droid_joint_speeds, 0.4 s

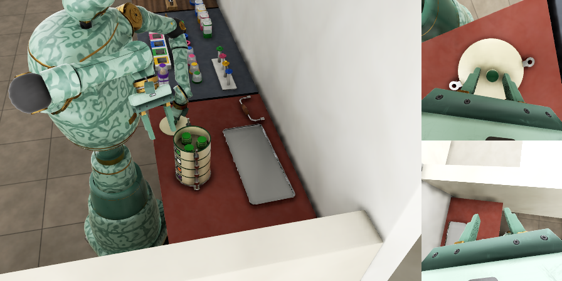R joints 150 45 -123 125 -120 110 -107, 405 -273 1353, 43 -37 -82, -65 -76 0, 54. L joints 31 60 -91 105 -147 70 33, 176 318 806, -24 2 -97, 7 100 0, 50. Torso joints 483. Base. Camera 777 -999 2134, -21 67 -71, 95 32 2

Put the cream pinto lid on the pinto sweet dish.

[0.00, 0.00, 0.00, 0.00, 0.00, 0.00, 0.00, 0.51, 0.00, 0.00, 0.00, -0.01, 0.00, 0.00, 0.00, 0.96, 0.000, 0.000, 0.000, 0.000]
